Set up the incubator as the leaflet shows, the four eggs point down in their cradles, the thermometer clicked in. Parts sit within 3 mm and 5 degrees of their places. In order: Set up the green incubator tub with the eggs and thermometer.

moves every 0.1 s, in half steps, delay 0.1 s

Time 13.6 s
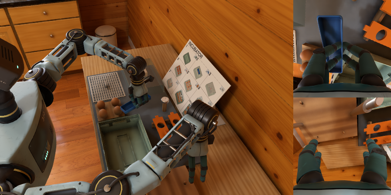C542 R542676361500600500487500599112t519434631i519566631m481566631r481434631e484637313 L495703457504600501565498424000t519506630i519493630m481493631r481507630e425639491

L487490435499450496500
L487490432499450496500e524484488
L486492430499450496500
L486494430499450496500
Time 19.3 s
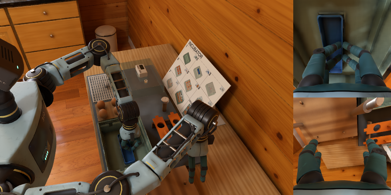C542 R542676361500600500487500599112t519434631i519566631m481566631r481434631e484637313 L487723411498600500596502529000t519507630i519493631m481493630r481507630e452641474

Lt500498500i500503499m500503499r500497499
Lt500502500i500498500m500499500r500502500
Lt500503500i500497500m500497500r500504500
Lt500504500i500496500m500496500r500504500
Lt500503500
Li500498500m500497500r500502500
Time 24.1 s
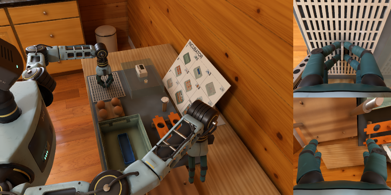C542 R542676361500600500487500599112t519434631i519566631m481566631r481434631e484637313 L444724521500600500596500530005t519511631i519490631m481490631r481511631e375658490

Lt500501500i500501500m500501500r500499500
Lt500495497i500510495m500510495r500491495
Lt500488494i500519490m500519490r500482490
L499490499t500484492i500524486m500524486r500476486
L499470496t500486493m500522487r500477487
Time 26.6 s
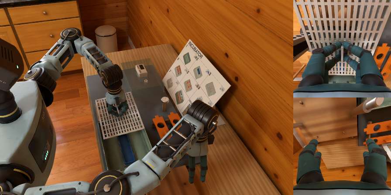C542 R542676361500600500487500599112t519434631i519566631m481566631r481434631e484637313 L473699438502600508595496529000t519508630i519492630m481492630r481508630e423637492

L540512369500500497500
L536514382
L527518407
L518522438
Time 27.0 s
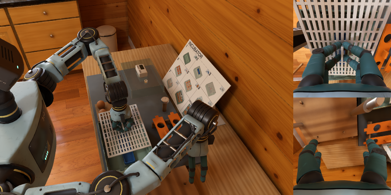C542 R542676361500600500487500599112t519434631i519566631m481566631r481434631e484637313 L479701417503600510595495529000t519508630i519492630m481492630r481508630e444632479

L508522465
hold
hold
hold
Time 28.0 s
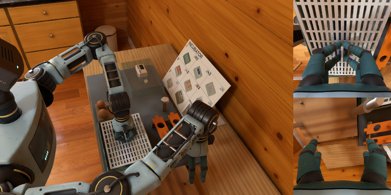C542 R542676361500600500487500599112t519434631i519566631m481566631r481434631e484637313 L482704409503600508595494529000t519508630i519492630m481492630r481508630e451633473

L499512501
L494510500
L492508497
L490506496499500501500
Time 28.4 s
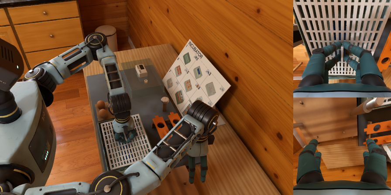C542 R542676361500600500487500599112t519434631i519566631m481566631r481434631e484637313 L482707409502600508596496529000t519508630i519492630m481492630r481508630e451634473

L494508497499500504500
L497508500498500507500
L500510500497500508500
L500508497
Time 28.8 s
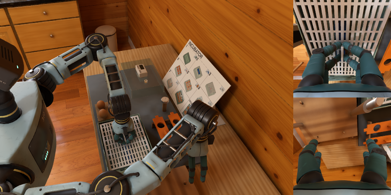C542 R542676361500600500487500599112t519434631i519566631m481566631r481434631e484637313 L481708409500600508596498529000t519508630i519492630m481492630r481508630e451635473

L501506496
L500504494
L502504493
L501506496497500500500
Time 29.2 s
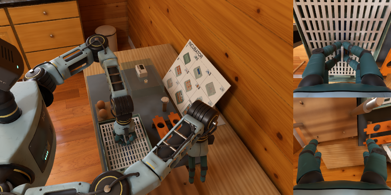C542 R542676361500600500487500599112t519434631i519566631m481566631r481434631e484637313 L481710409497600507596501529000t519508630i519492630m481492630r481508630e452636473

L501508499496500499500
L500510500492500497500
L497512500492500497500
L497512500492500497500
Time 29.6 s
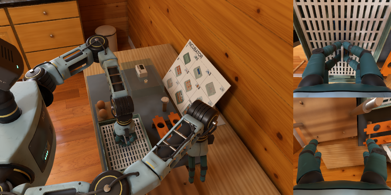C542 R542676361500600500487500599112t519434631i519566631m481566631r481434631e484637313 L482711409498600505596501529000t519508630i519492630m481492630r481508630e452637473

L497510500
L497508500
L497508500499500499500
L497510500
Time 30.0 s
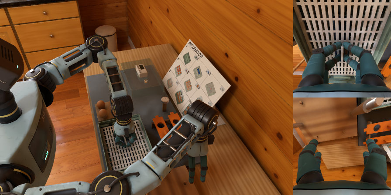C542 R542676361500600500487500599112t519434631i519566631m481566631r481434631e484637313 L482713409499600501596501529000t519508630i519492630m481492630r481508630e450638475

L497512500
L499512501
L500512500
L499512499
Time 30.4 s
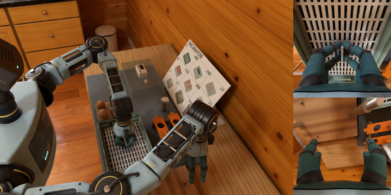C542 R542676361500600500487500599112t519434631i519566631m481566631r481434631e484637313 L481715409499600500596501529000t519508630i519492630m481492630r481508630e450639475

L499514499
L499512499
hold
hold
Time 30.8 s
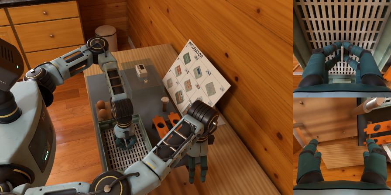C542 R542676361500600500487500599112t519434631i519566631m481566631r481434631e484637313 L482717409499600500596501529000t519508630i519492630m481492630r481508630e451640475

hold
L497502500t500493497i500513494m500513494r500487494
Lt500499500i500501500m500501500r500499500
Lt500502500i500498500m500498500r500502500
Lt500503500i500496500m500497500r500503500
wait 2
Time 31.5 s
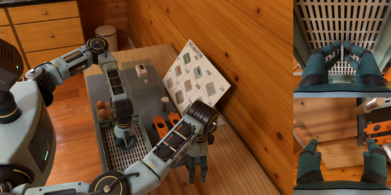C542 R542676361500600500487500599112t519434631i519566631m481566631r481434631e484637313 L482718409499600500596500529005t519511630i519490631m481490630r481511630e451640475

Li500499500m500499500
Lr500501500
L499490499r500501500
L499474499e499484499
L506454503t500501500i500499500m500498500r500501500e493476504
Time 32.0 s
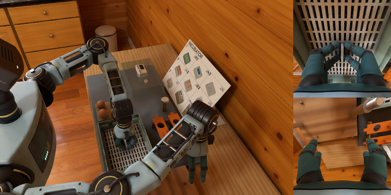C542 R542676361500600500487500599112t519434631i519566631m481566631r481434631e484637313 L482717409499600500596501529008t519512630i519488630m481488630r481512630e451640475

L522438515t500502500i500498500m500497500r500502500e490470504
L549434531t500512501i500488501m500488501r500512501
L578442549t500523501i500476501m500477501r500523501
L599458563t500522500i500478500m500478500r500522500
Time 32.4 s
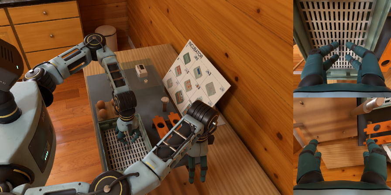C542 R542675361500600500487500599112t519434631i519566631m481566631r481434631e484637313 L486708412499600500596500529022t519520631i519481631m481481631r481519631e449636476

L612474573t500514500r500515500
L616486577
L616496577i500497500m500497500
L611504571
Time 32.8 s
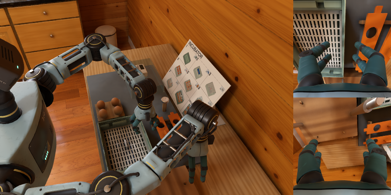C542 R542676361500600500487500599112t519434631i519566631m481566631r481434631e484637313 L505704423498600500596502529058t519538631i519463631m481463631r481537631e449636475

L597512562501498496500r500501500
L576520549
L549528533
L525526517
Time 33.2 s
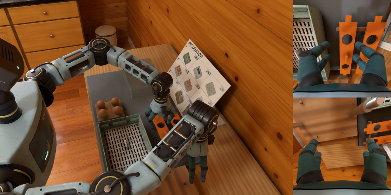C542 R542676361500600500487500599112t519434631i519566631m481566631r481434631e484637313 L520706433499600500595501530059t519538631i519462631m481462631r481538631e454639471

L510518507
hold
hold
hold
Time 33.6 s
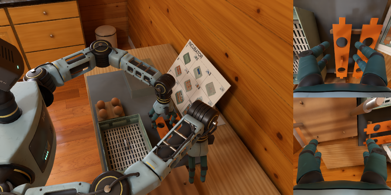C542 R542676361500600500487500599112t519434631i519566631m481566631r481434631e484637313 L522709435500600500595500530059t519538631i519462631m481462631r481538631e455641470

hold
L497512497
L496526499500502500500
L496540499
L496546499t500494500i500506500m500506500r500494500
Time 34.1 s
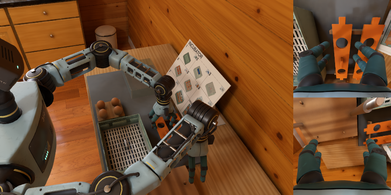C542 R542676361500600500487500599112t519434631i519566631m481566631r481434631e484637313 L522711435500600500596500530059t519538631i519462631m481462631r481538631e455641470

L499542499t500498500i500503500m500503500r500497500
L499534499t500493499i500512499m500512499r500488499
L499522499t500495500i500505500m500505500r500495500
Lt500495500i500505500m500505500r500495500
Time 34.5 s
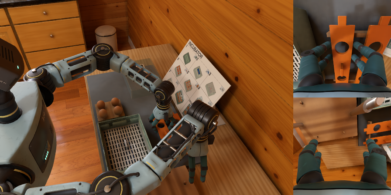C542 R542676361500600500487500599112t519434631i519566631m481566631r481434631e484637313 L522718435500600500596500529048t519532631i519468631m481469631r481532631e456644469

Lt500497500i500507499m500506499r500493499
Lt500490498i500517496m500517496r500483496
Lt500484496i500527492m500526492r500473492
Lt500483495i500528491m500527491r500472491
L496492499m500527492
L493476498t500484496e500486500
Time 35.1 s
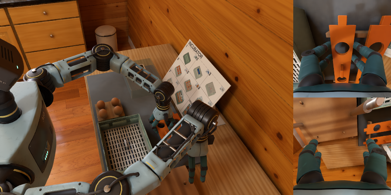C542 R542676361500600500487500599112t519434631i519566631m481566631r481434631e484637313 L522719434500600500596500529044t519530630i519470631m481470630r481530631e456645469

L480454494e490472510
L458432488
L428426478499500501500
L402432470496500507500
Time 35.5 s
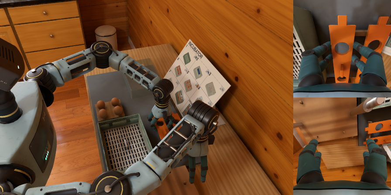C542 R542676361500600500487500599112t519434631i519566631m481566631r481434631e484637313 L520713434500600500596500529044t519530630i519470631m481470631r481530631e454641471

L385448464494500511500
L373462461493500513500
L369474460491500514500
L365482458491500514500
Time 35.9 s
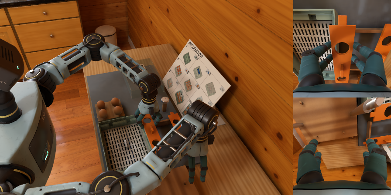C542 R542676361500600500487500599112t519434631i519566631m481566631r481434631e484637313 L503704429497600498596503529044t519530630i519470631m481470631r481530631e447637478

L366490460491500514500e458498529
L368500458493500515500e464498523
L379512461494500514500
L399526467
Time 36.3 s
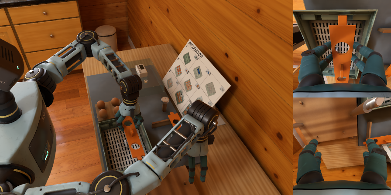C542 R542676361500600500487500599112t519434631i519566631m481566631r481434631e484637313 L482702422491599494595511529044t519530630i519470631m481470631r481530631e439637484

L425534477
L455538485
L476530493
hold
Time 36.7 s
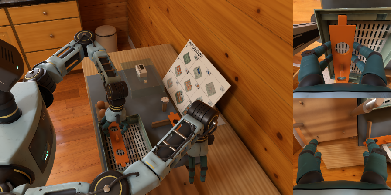C542 R542676361500600500487500599112t519434631i519566631m481566631r481434631e484637313 L469707418487599493595514529044t519530630i519470631m481470631r481530631e436638486

hold
hold
hold
L499500499
L499502499497500500500
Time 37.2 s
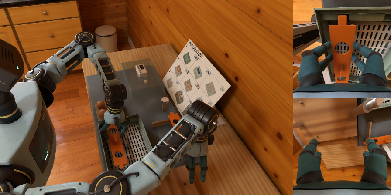C542 R542676361500600500487500599112t519434631i519566631m481566631r481434631e484637313 L467709418486599492595515529044t519530630i519470631m481470631r481530631e436639486

L499506499
L499508499
L499510499
L499510499
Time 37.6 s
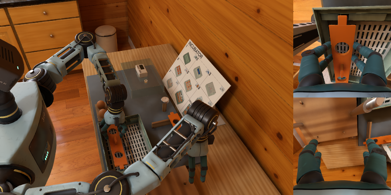C542 R542676361500600500487500599112t519434631i519566631m481566631r481434631e484637313 L467710418486599491595516529044t519530630i519470631m481470631r481530631e436640486

L499510499
L499510501
L497510506
L496510504503500503500
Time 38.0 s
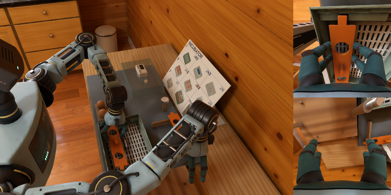C542 R542676361500600500487500599112t519434631i519566631m481566631r481434631e484637313 L468712418486599491595516528044t519530630i519470631m481470631r481530631e436641486

L496510501506500503500
L499506499507500502500
L500504497
L503502497
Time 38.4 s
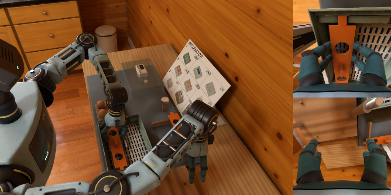C542 R542676361500600500487500599112t519434631i519566631m481566631r481434631e484637313 L467714419485599493594516529044t519530630i519470631m481470631r481530631e437641486

L504502499
L503502500503500492500
L500504500505500485500
L497502497507500476500
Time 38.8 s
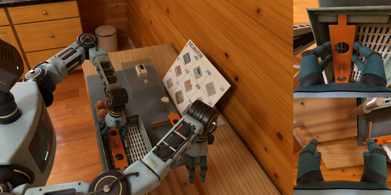C542 R542676361500600500487500599112t519434631i519566631m481566631r481434631e484637313 L468714419486599495594515529044t519530630i519470631m481470631r481530631e438641485

L497502497506502475500
L497504497505502482500
L496506499
L496510499501500496500
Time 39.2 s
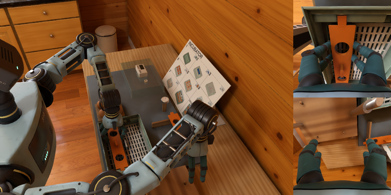C542 R542675361500600500487500599112t519434631i519566631m481566631r481434631e484637313 L468715419498600498596502529044t519530630i519470631m481470631r481530631e437641486

L496510499
hold
hold
hold
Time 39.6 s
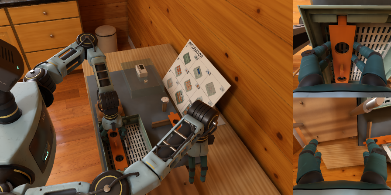C542 R542676361500600500487500599112t519434631i519566631m481566631r481434631e484637313 L468716419500600499596500529044t519530630i519470631m481470631r481530631e437641486

L499498499
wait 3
Lt500487497i500524493m500524493r500477493
Lt500494499i500510498m500510498r500490498
Lt500501500i500499500m500499500r500501500
Lt500503500i500497500m500497500r500503500
Lt500504500i500496500m500496500r500504500
hold
Lt500501500
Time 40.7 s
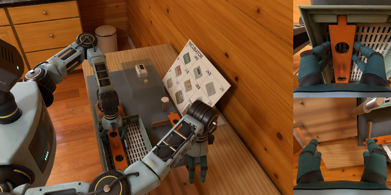C542 R542676361500600500487500599112t519434631i519566631m481566631r481434631e484637313 L468716419500600499596501529051t519534630i519466631m481466631r481534631e437641486

Lt500501500
hold
L499486499
L503470500t500501501
L524454507
L553448515t500503500i500497500m500497500r500503500
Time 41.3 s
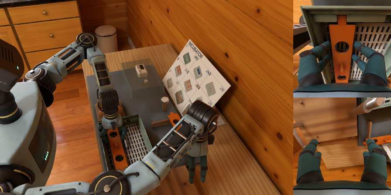C542 R542676361500600500487500599112t519434631i519566631m481566631r481434631e484637313 L468715419500600499596501529054t519535631i519465631m481465631r481535631e436641486

L589450526t500502500
L615458533
L629470539e537484472
L637480541501500499500e547492465
